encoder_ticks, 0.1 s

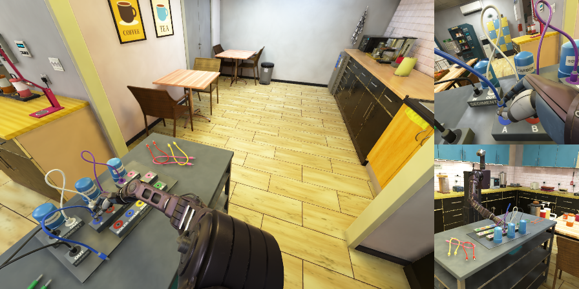R joints 24 34 -2 52 91 -37 -3, 596 -351 75, 43 70 -57, 86 -51 1, 2, tips 13 29 105, 15 50 106, 5 38 53, -9 36 47, -19 35 42. Torso joints 809. Base. Head -78 37. Camera 69 -88 684, 16 -78 -60, -98 -20 0
2317,2434,2020,2638,3081,1626,2012,2,13,29,105,15,50,106,5,38,53,-9,36,47,-19,35,42,809,0,0,2048,1158,2470

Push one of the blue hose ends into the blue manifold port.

2323,2420,2039,2610,3109,1617,1967,0,15,44,100,15,35,100,5,38,53,-9,36,47,-18,35,42,809,0,0,2048,1158,2470
